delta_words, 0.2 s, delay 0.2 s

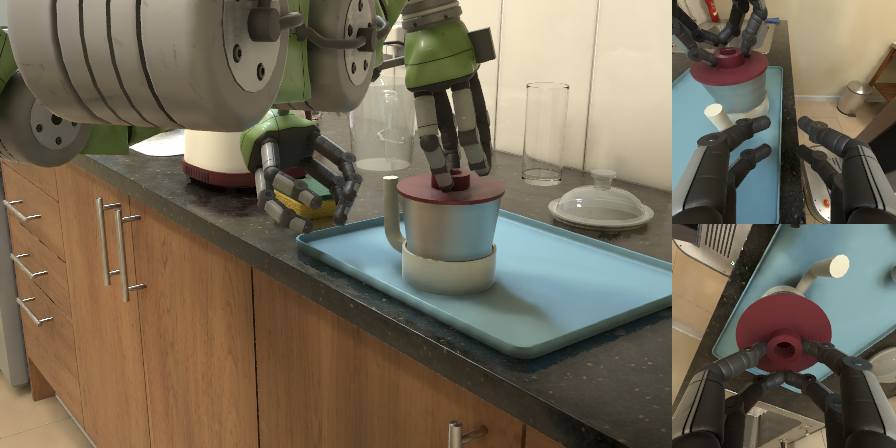R 132 206 830, 24 97 -6, 29 -2 96, 33, tips 18 -24 146, 18 25 146, -18 7 141, -18 -6 141. L -14 260 881, 49 51 -71, -83 1 -56, 29, tips 19 22 147, 18 -23 146, -18 -22 147, -18 23 146. Base. Camera 333, 0 30 95, 100 1 0

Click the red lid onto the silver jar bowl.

R left 2 down 2 away 2 tipaway 0 close 15t501515495i499477492m500497499r500503498 L right 0 open 1t500500499i500500501m500500500r500500500 B500500500
